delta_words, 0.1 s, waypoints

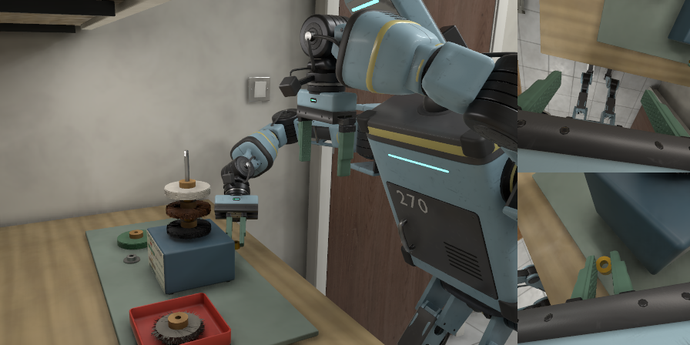R -55 450 1057, 1 65 -76, -100 0 -1, 19. L 113 182 780, 0 100 0, -44 0 90, 110. Base. Camera 507, 0 25 97, 100 -1 0

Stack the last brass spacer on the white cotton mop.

R left 10 up 100 near 10 cw 13 close 10 L right 1 B500500500
